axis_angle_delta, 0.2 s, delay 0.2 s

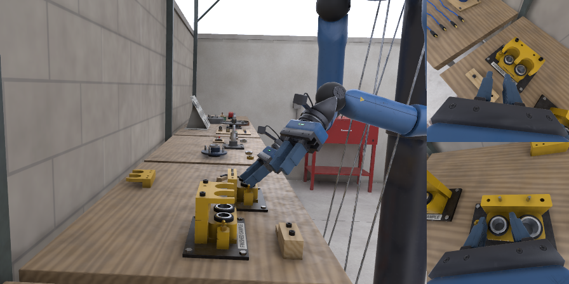R 442 -50 70, 74 -9 -67, -12 -99 0, 50. L 474 220 173, 68 21 -71, 29 -96 -1, 25. Base. Camera 862 969 348, -28 -95 -15, -96 28 3

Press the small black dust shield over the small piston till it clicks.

right position: -0.4 -0.9 2.7; rotation: 0.65 -0.03 -0.76 4.6; gripper: 9.0
left position: 0.0 0.0 0.0
base: 0.0 0.0 0.0
